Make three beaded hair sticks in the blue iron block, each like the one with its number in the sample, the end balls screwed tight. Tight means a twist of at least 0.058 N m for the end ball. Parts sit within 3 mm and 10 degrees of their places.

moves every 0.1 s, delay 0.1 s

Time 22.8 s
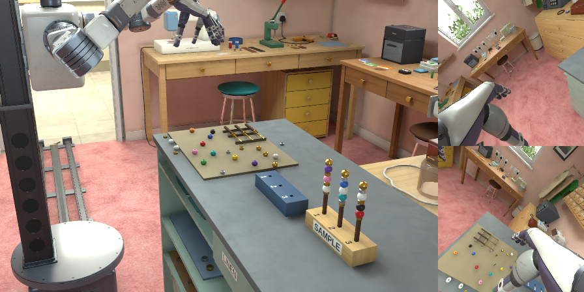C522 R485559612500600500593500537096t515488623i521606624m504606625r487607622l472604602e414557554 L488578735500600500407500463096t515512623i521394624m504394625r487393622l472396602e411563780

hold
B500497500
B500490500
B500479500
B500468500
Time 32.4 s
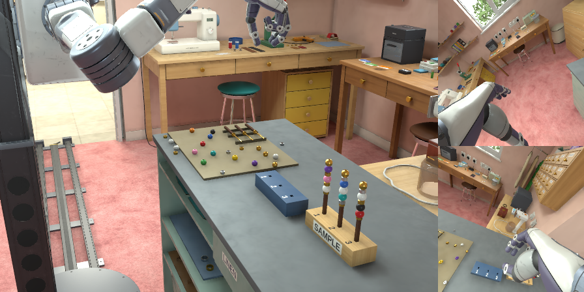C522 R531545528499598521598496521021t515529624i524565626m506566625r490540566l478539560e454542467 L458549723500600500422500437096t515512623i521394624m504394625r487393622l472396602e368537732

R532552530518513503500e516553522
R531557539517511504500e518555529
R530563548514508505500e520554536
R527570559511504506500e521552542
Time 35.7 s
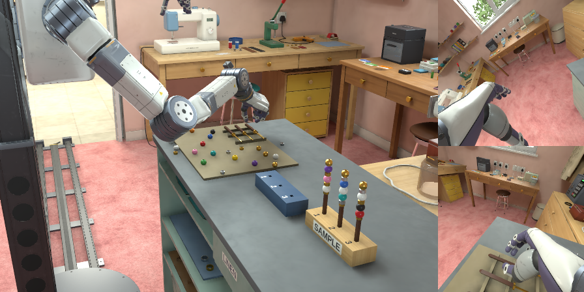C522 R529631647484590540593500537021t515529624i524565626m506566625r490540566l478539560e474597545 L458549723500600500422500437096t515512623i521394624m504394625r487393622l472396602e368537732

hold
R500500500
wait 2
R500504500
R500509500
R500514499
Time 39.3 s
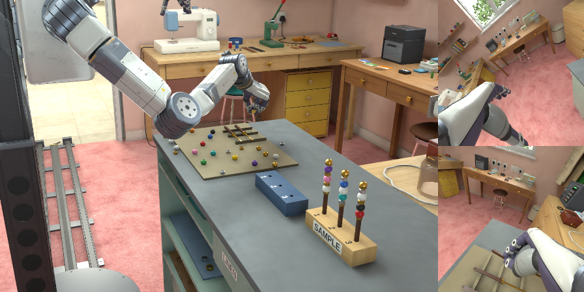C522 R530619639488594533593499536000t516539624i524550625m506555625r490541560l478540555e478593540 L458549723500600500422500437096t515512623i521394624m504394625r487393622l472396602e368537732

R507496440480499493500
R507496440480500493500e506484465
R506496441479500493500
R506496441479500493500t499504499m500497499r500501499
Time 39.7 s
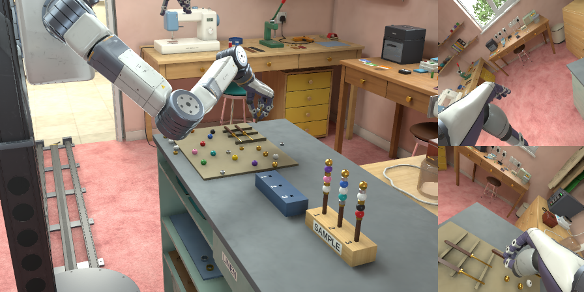C522 R533617616498600508593499537000t516539624i524550625m506555625r490541560l478540555e480588527 L458549723500600500422500437096t515512623i521394624m504394625r487393622l472396602e368537732

R506497441479500493500
R507497440480500493500
R507497440480500493500
R506497440480500493500
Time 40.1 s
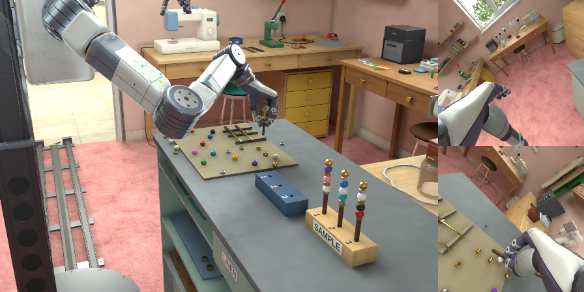C522 R536616592508598482593499537000t516539624i524550625m507555625r490542560l478540555e481582515 L458549723500600500422500437096t515512623i521394624m504394625r487393622l472396602e368537732

R506498440479500493500e494481468
R506497440479500493500
R507498439479500493500
R506498440480500493500
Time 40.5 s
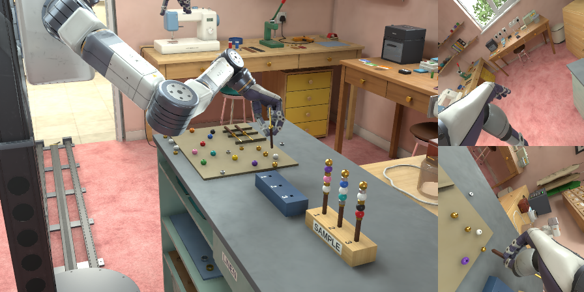C522 R540614569517589457593500537000t516539624i524550625m507555625r490542559l478540555e478576503 L458549723500600500422500437096t515512623i521394624m504394625r487393622l472396602e368537732

R507498440480500493500
R506498441480500493500
R507498440480500492500
R506499441480500492500
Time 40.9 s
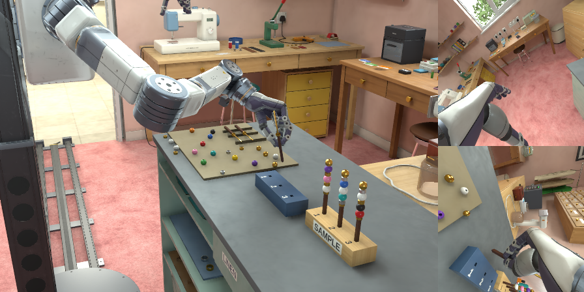C522 R543613545526573436593500537000t516539624i524550625m507555625r490542559l478540555e474570492 L458549723500600500422500437096t515512623i521394624m504394625r487393622l472396602e368537732

R506499442480500493500e486483478
R505501449483500494500e489483482
R505502459487500495500e491488487
R504509473491500496500
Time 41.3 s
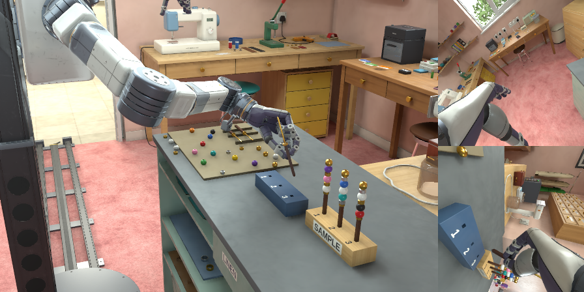C522 R546612523532552421593500537000t516539624i524550625m507555625r490542559l478540555e468564483 L458549723500600500422500437096t515512623i521394624m504394625r487393622l472396602e368537732

R502515484494500498500
R500518493
R500516498
R500511500
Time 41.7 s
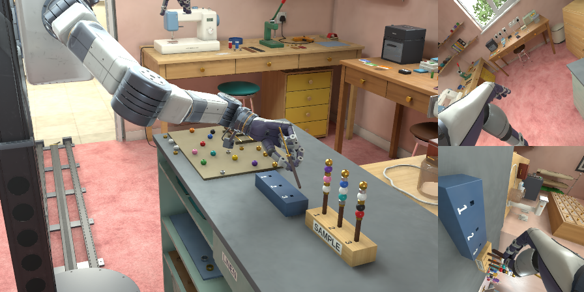C522 R547615515534543416593500537000t516539624i524550625m507555625r490542559l478540555e467564481 L458549723500600500422500437096t515512623i521394624m504394625r487393622l472396602e368537732

hold
hold
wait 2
R500500500501499501500
R500500500501497503500
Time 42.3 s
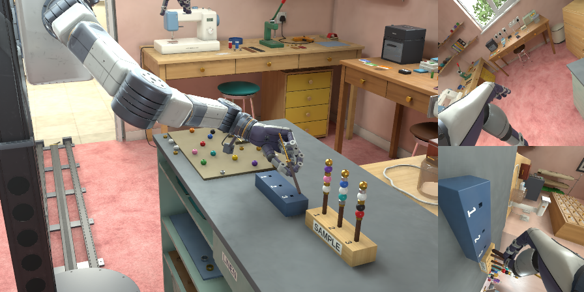C522 R547619515534543416593500537000t516539624i524550625m507555625r490542559l478540555e467565482 L458549723500600500422500437096t515512623i521394624m504394625r487393622l472396602e368537732

R500499500502494506500
R499499501503491509500
R499498500505489512500
R499499500505488514500
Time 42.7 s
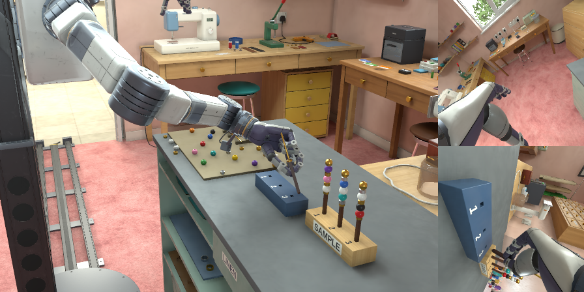C522 R547619515536547420590505543000t516539624i524550625m507555625r490542559l478540555e465562480 L458549723500600500422500437096t515512623i521394624m504394625r487393622l472396602e368537732

R500498500506487514500
R500499501505486514500
R500498500505487513500
R500499500505489512500
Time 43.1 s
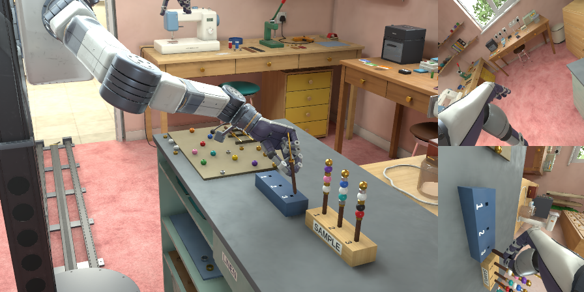C522 R547619516539559429579518558000t516539624i524550625m507555625r490542559l478540555e463554475 L458549723500600500422500437096t515512623i521394624m504394625r487393622l472396602e368537732

R500499500504492509500
R501499501503495506500
hold
R500500500501499501500
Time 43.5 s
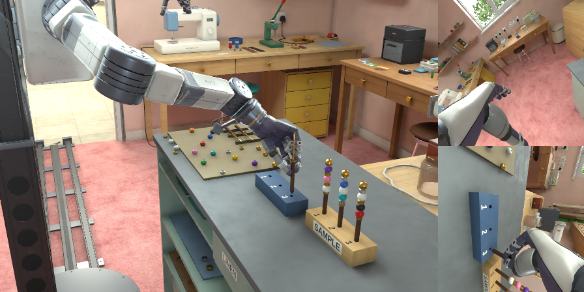C522 R547619516539567437569524568000t516539624i524550625m507555625r490542559l478540555e461550473 L458549723500600500422500437096t515512623i521394624m504394625r487393622l472396602e368537732

hold
hold
Rt498504498m500498499
hold
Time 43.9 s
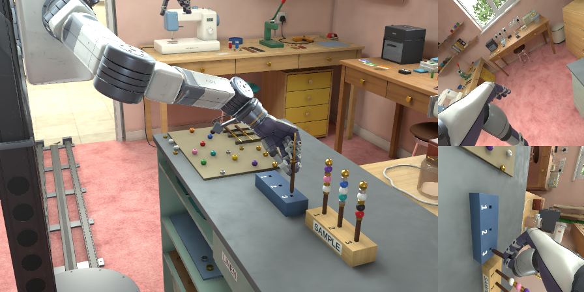C522 R547619516539568438568524569000t516539624i524550625m507555625r490542559l478540555e461550473 L458549723500600500422500437096t515512623i521394624m504394625r487393622l472396602e368537732

hold
R500501500
R501503499499500500500
R501504499
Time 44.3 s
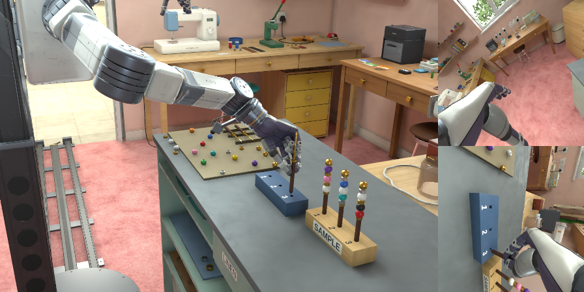C522 R547619516539568437568524569000t516539624i524550625m507555625r490542559l478540555e461550473 L458549723500600500422500437096t515512623i521394624m504394625r487393622l472396602e368537732

R501505499
R500505499
R500505499
R500505500
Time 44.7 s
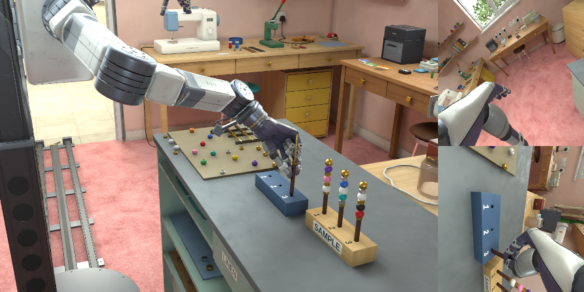C522 R547620516539567437568525569000t515539624i524550625m507555625r490542559l478540555e461551473 L458549723500600500422500437096t515512623i521394624m504394625r487393622l472396602e368537732

R500507500
R500508500
R500508500t501504500m499497499
R500507500
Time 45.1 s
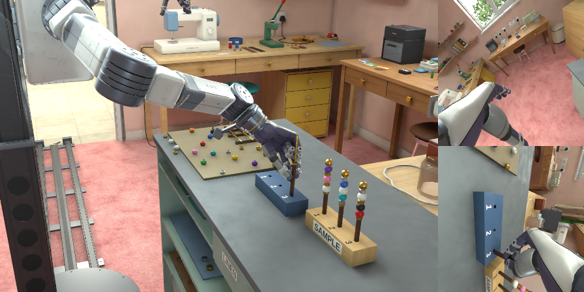C522 R547623516539567437568525568000t514539623i524550625m507556625r490542559l478540555e461552473 L458549723500600500422500437096t515512623i521394624m504394625r487393622l472396602e368537732

R500507500
R500506500
R500507500
R500507500
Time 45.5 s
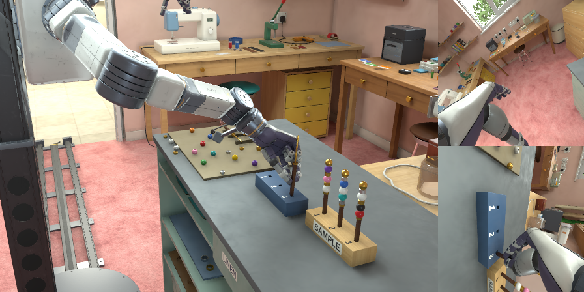C522 R547625516539567437568525569000t515539624i524550625m506556625r490542559l478540555e462553474 L458549723500600500422500437096t515512623i521394624m504394625r487393622l472396602e368537732

R500507500
R501507500
R501506500
R501505500t500502499m500498499
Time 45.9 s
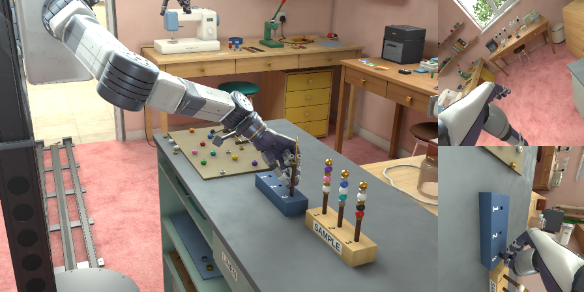C522 R547627516539567437568525568000t515539624i524550625m506556625r490542559l478540555e462554474 L458549723500600500422500437096t515512623i521394624m504394625r487393622l472396602e368537732

Rt499500500m500501500
Rt500498500i500502500m500502500
Rt500496500i500505500m500504500
Rt500489500i501517502m500510500r500499502l500500501
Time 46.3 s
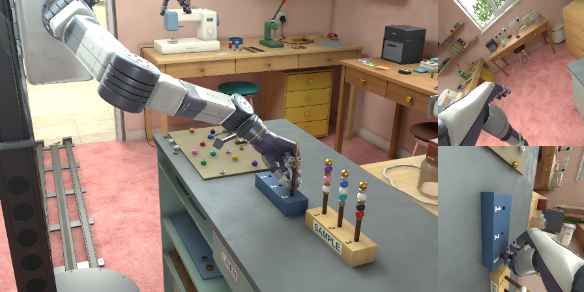C522 R547629516539567437568525569000t515538625i523550625m506557626r490542559l478540555e462555475 L458549723500600500422500437096t515512623i521394624m504394625r487393622l472396602e368537732

Rt500491500i500514501r500498503l500500502
Ri500509500m500505500r500499505l500500503
Rl500500502
Rr500500502l500500502
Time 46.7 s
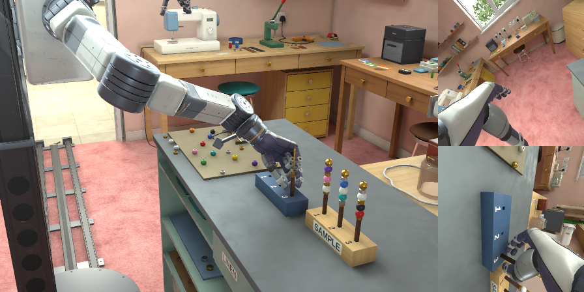C522 R547629516539567437568525569021t515529625i524564626m506566626r490540563l478540557e462555475 L458549723500600500422500437096t515512623i521394624m504394625r487393622l472396602e368537732

Rr500500502
hold
hold
R497497505l501499501
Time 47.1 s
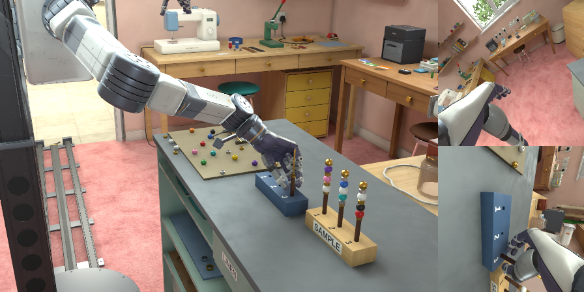C522 R547629516539567437568525569022t515528624i524565625m506566625r490540566l478540558e462555475 L458549723500600500422500437096t515512623i521394624m504394625r487393622l472396602e368537732

R493494511
R487489524
R483485535502501501500
R483486548507503503500
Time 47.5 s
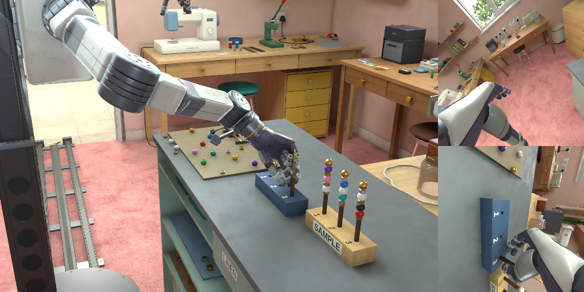C522 R545627520539567437568525569022t515528624i524565625m506566625r490540566l479539559e462555475 L458549723500600500422500437096t515512623i521394624m504394625r487393622l472396602e368537732

R486491554511505505500e516514516
R489496559515507507500e520517521
R492497559517508507500
R492498559518508507500
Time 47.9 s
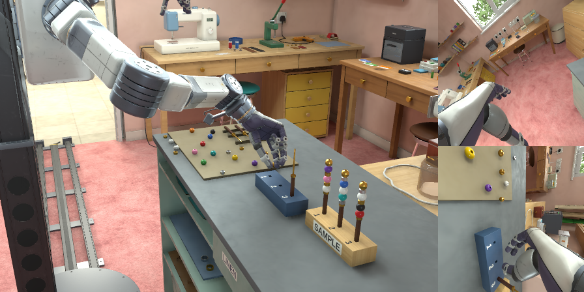C522 R538623540531577444571520568022t515528624i524565625m506566625r490540566l479539559e467559480 L458549723500600500422500437096t515512623i521394624m504394625r487393622l472396602e368537732

R492498559518507507500
R492498560518507507500
R492499560518508507500
R492499560518508508500
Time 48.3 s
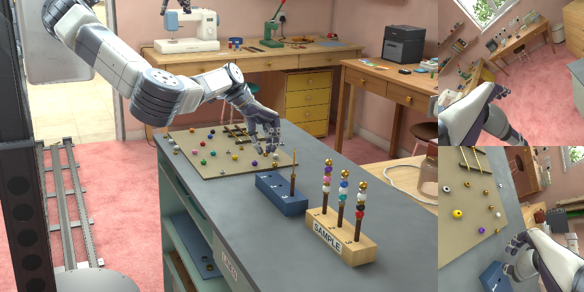C522 R534623562519590461576512564022t515528624i524565625m506566625r490540566l479539559e474567490 L458549723500600500422500437096t515512623i521394624m504394625r487393622l472396602e368537732

R492499559518507507500
R492499559518507507500e511518532
R491500559518508507500e510518533
R492499558518508507500
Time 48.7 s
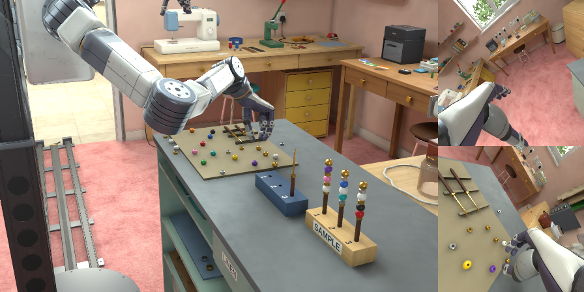C522 R530623586506598482581506558022t515528624i524565625m506566625r490540566l479539559e478576502 L458549723500600500422500437096t515512623i521394624m504394625r487393622l472396602e368537732

R492500559518508507500
R492500559518508507500
R491500559518507507500
R491500559518507507500
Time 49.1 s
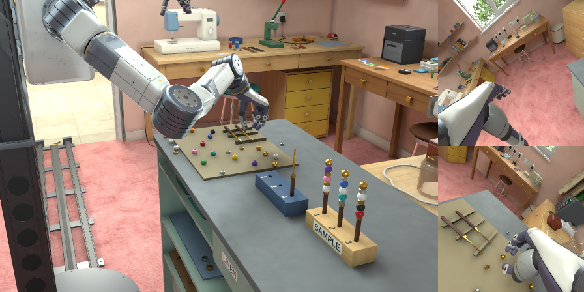C522 R526623609495600505587502550022t515528624i524565625m506566625r490540566l479539559e480583516 L458549723500600500422500437096t515512623i521394624m504394625r487393622l472396602e368537732

R491501558518507507500
R492502555517508506500e495517535
R493504548515507505500
R494512537512505504500
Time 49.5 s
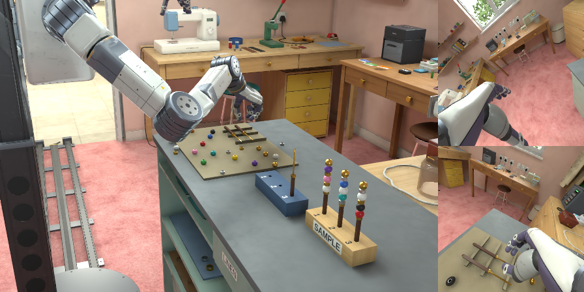C522 R522623632487595528591500542022t515528624i524565625m506566625r490540566l479539559e479591530 L458549723500600500422500437096t515512623i521394624m504394625r487393622l472396602e368537732

R495519526509503503500
R498522514
R499519506
R500512501
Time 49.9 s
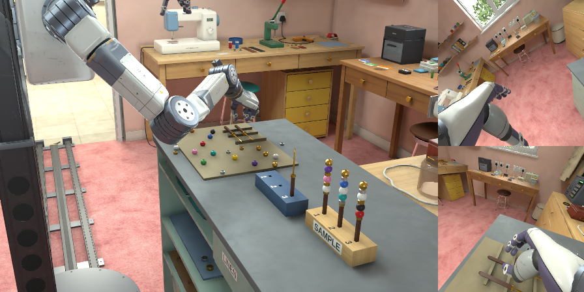C522 R520629643484590540593500537022t515528624i524565625m506566625r490540566l479539559e475595537 L458549723500600500422500437096t515512623i521394624m504394625r487393622l472396602e368537732

hold
hold
hold
hold
R500504500
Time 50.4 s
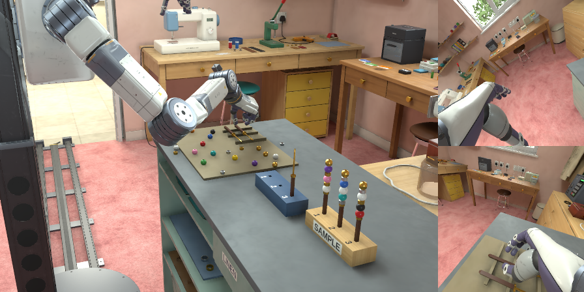C522 R520632644484590540593500537022t515528624i524565625m506566625r490540566l479539559e474596538 L458549723500600500422500437096t515512623i521394624m504394625r487393622l472396602e368537732

R499509500
R498513500
R498514500
R500513500
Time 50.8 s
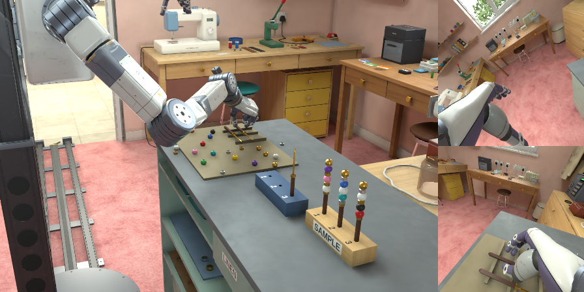C522 R520634644484590540593500537022t515528624i524565625m506566625r490540566l479539559e473597538 L458549723500600500422500437096t515512623i521394624m504394625r487393622l472396602e368537732

R501512500
hold
hold
R500500500
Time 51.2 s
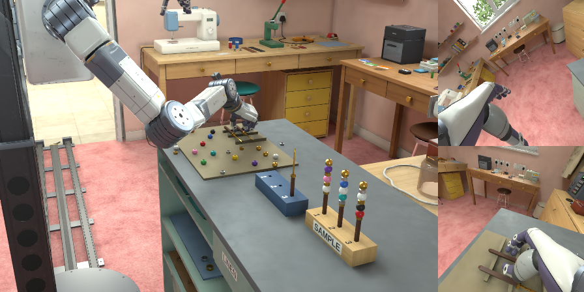C522 R520639644484590540593500537022t515528624i524565625m506566625r490540566l479539559e472598538 L458549723500600500422500437096t515512623i521394624m504394625r487393622l472396602e368537732

Rt500505500i500495500m500495500
hold
Rt500505500i500494500m500495500
Rt500505500i500494500m500495500
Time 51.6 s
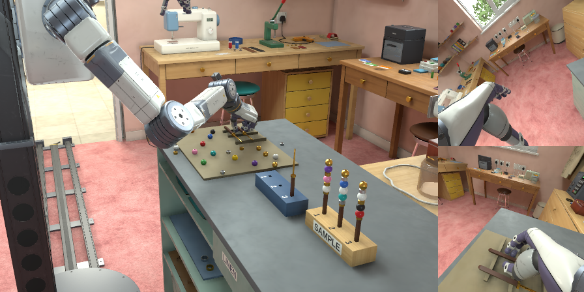C522 R520639644484590540593500537014t515532625i524561626m506561626r490540566l479539559e472599538 L458549723500600500422500437096t515512623i521394624m504394625r487393622l472396602e368537732

Rt500505500i500494500m500495500
Rt499505500i500494500m500494500
Rt499505500i500494500m500494500
Rt500502499i500498499m500499499
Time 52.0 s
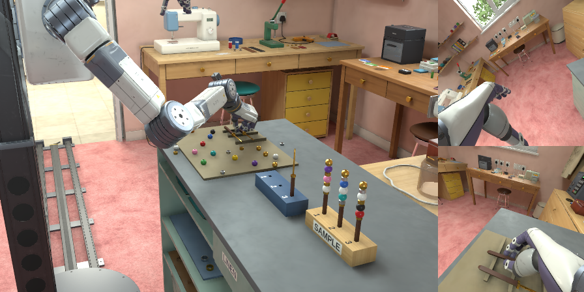C522 R520639644484590540593500537004t515536625i524555626m506556626r490540566l479539559e472599538 L458549723500600500422500437096t515512623i521394624m504394625r487393622l472396602e368537732

Rt501507498i499496498m500498498r500500499l500500499
Rt501507497i498497498r500500497l500500498
Rt501507498i499500499l500500497
Ri500500499r500500497
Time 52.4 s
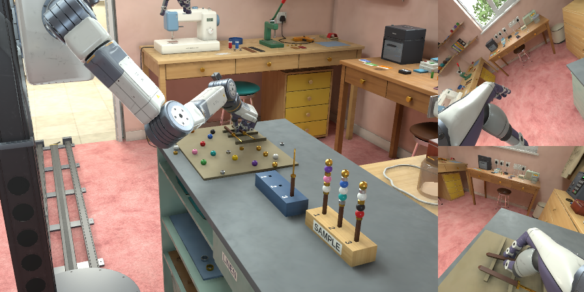C522 R520639644484590540593500537003t515535625i523552626m506555625r490540564l479539558e472598538 L458549723500600500422500437096t515512623i521394624m504394625r487393622l472396602e368537732

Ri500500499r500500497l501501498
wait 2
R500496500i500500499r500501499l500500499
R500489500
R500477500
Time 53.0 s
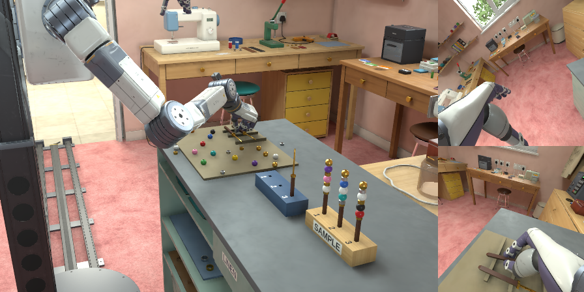C522 R520638644484590540593500537003t515535625i523552626m506555625r490540561l479540555e472598538 L458549723500600500422500437096t515512623i521394624m504394625r487393622l472396602e368537732

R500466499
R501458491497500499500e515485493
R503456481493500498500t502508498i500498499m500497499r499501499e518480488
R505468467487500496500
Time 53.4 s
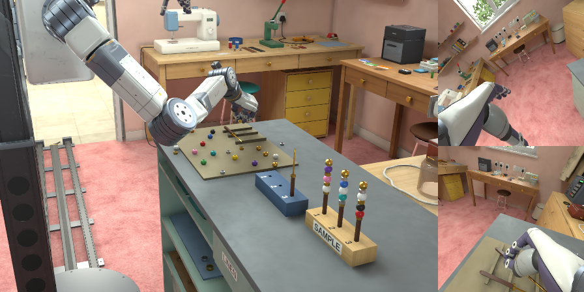C522 R520627643485591539593499537000t516538624i523549625m506555625r491541561l479540555e475596537 L458549723500600500422500437096t515512623i521394624m504394625r487393622l472396602e368537732

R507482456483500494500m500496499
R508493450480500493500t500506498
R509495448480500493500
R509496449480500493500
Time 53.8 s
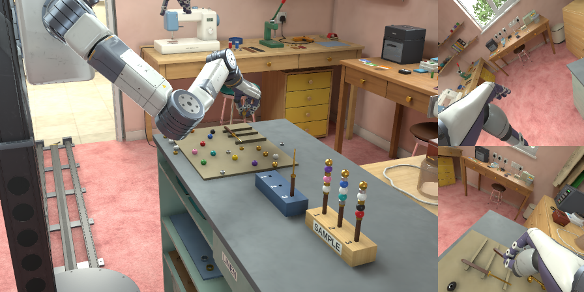C522 R522619630491597524593500537000t516538624i523548625m507555625r490542560l479540555e480589529 L458549723500600500422500437096t515512623i521394624m504394625r487393622l472396602e368537732

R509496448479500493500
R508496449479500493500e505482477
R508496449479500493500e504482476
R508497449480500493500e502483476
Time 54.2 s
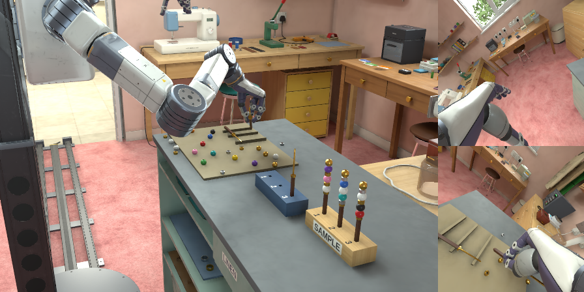C522 R527617607502600495593500537000t516538624i523548625m507555626r490542560l479540555e482583520 L458549723500600500422500437096t515512623i521394624m504394625r487393622l472396602e368537732

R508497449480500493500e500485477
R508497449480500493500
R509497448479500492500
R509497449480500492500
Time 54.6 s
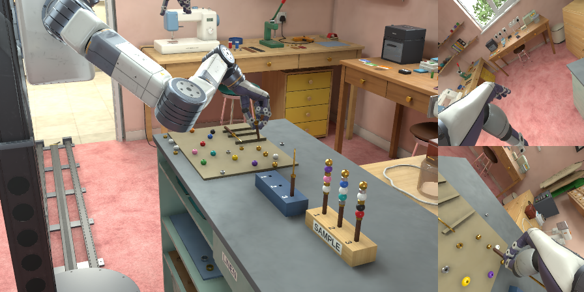C522 R531616586512594469593500537000t516538624i523548625m507555626r490542560l479540555e482577511 L458549723500600500422500437096t515512623i521394624m504394625r487393622l472396602e368537732

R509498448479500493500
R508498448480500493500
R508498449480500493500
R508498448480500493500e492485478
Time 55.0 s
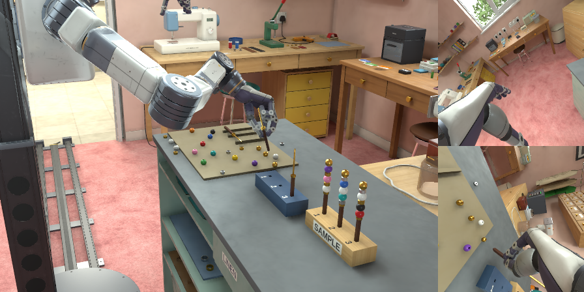C522 R535614566522582446593500537000t516538624i523548625m507555626r490542560l479540555e480572502 L458549723500600500422500437096t515512623i521394624m504394625r487393622l472396602e368537732

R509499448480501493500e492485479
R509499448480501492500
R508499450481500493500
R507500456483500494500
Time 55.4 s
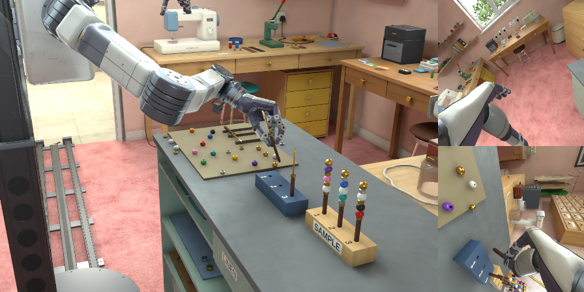C522 R539613546529563428593500537000t516538624i523548625m507555626r490542560l479540555e477567494 L458549723500600500422500437096t515512623i521394624m504394625r487393622l472396602e368537732

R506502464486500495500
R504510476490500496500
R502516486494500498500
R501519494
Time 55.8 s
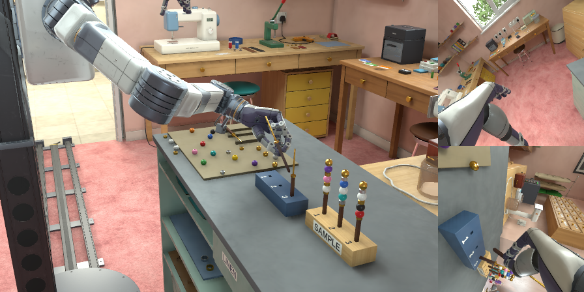C522 R542613531533546417593500537000t516538624i523548625m507555626r490542560l479540555e474565489 L458549723500600500422500437096t515512623i521394624m504394625r487393622l472396602e368537732

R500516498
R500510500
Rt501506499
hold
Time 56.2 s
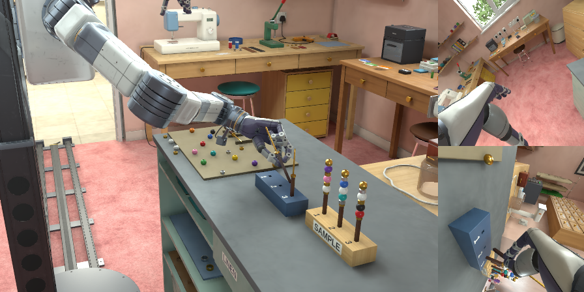C522 R542619529533543416593500537000t516538624i523548625m507555626r490542560l479540555e473567489 L458549723500600500422500437096t515512623i521394624m504394625r487393622l472396602e368537732

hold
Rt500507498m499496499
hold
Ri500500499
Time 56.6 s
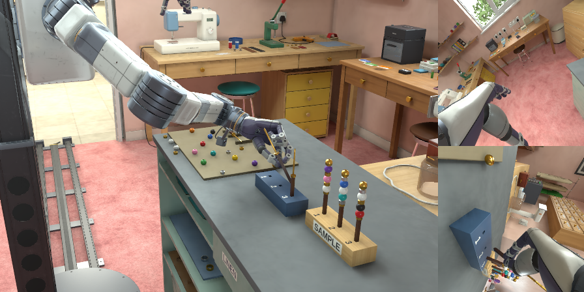C522 R542619529533544416593500537000t516538625i523548625m506554626r490542560l479540555e473567489 L458549723500600500422500437096t515512623i521394624m504394625r487393622l472396602e368537732

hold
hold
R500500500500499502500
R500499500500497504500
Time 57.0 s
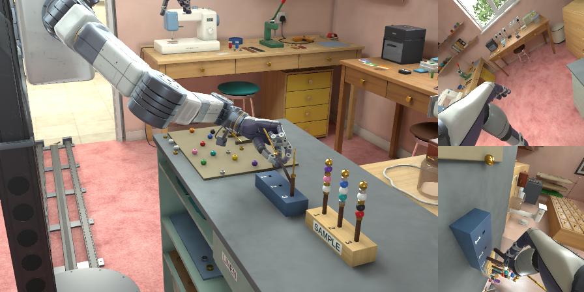C522 R542619529533544416593500537000t516538625i523547625m506554626r490542560l479540555e473567489 L458549723500600500422500437096t515512623i521394624m504394625r487393622l472396602e368537732

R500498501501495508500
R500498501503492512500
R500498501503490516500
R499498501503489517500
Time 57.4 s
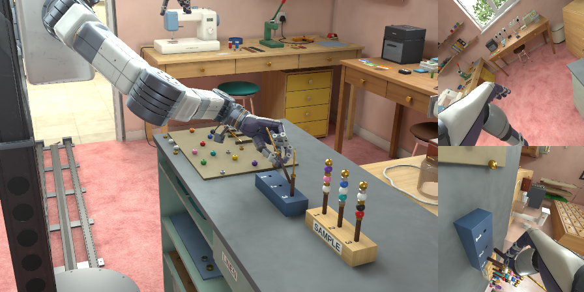C522 R542619530534548419590508542000t516538625i523547625m506554626r490542560l479540555e472565487 L458549723500600500422500437096t515512623i521394624m504394625r487393622l472396602e368537732

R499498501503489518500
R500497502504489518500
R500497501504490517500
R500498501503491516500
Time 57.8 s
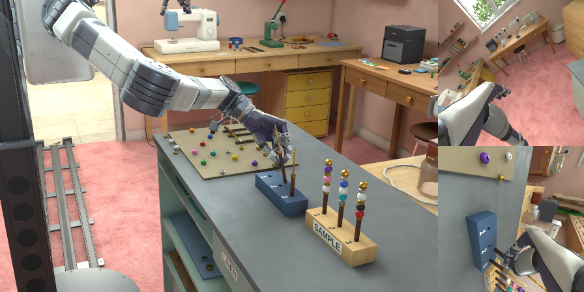C522 R542619530533558425579526555000t516538625i523547625m506554626r490542560l479540555e471559483 L458549723500600500422500437096t515512623i521394624m504394625r487393622l472396602e368537732

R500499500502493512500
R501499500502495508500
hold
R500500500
